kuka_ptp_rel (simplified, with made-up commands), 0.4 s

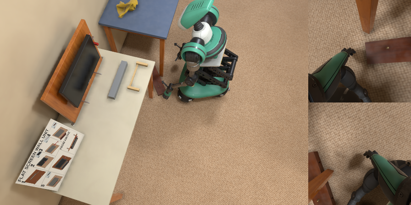R joints 8 14 -18 75 17 -40 110, 340 -149 171, 20 71 -67, -3 -68 -73, 96, tips 15 -36 107, 21 130 107, 4 130 108, -12 131 104, -31 125 83. L joints 15 10 -9 53 16 -30 70, 310 223 106, -9 -60 -79, -33 -73 59, 96, tips 15 36 106, 21 -130 107, 4 -130 108, -13 -131 105, -31 -125 83. Torso joints 18. Base. Camera 84 1192 2302, 14 -33 -93, -94 -35 -2

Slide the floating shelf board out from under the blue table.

R: PTP_REL {A1 -0.01, A2 -0.02, A3 0.01, A4 0.02, A5 -0.06, A6 -0.03, A7 0.03}
L: PTP_REL {A1 0.04, A2 0.01, A3 -0.02, A4 -0.08, A5 0.09, A6 0.03, A7 -0.06}
SET_base({forward 13.6, left -0.2, turn_left -5.41})
